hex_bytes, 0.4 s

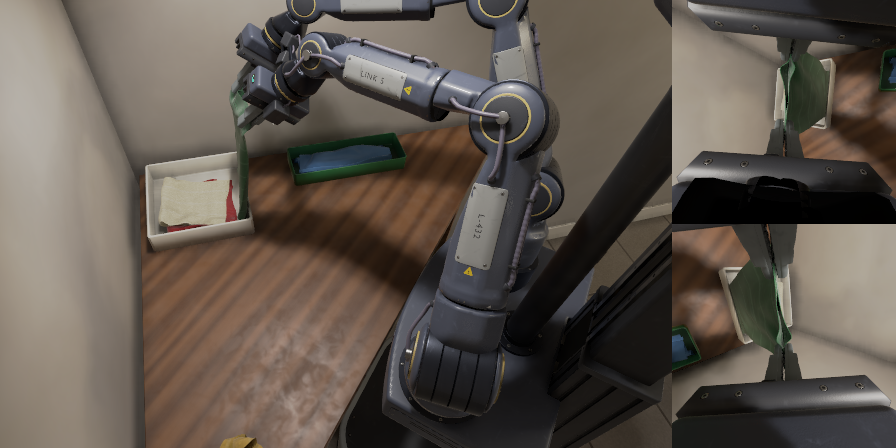R -170 585 803, -63 77 -9, -75 -63 -19, 2. L -145 586 701, -65 74 15, 75 63 19, 2. Base. Camera 889, 3 78 62, 100 -4 0

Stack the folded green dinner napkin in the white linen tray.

7EF7697C282E800801F7980D8967C17D87FE7F8F79800800800
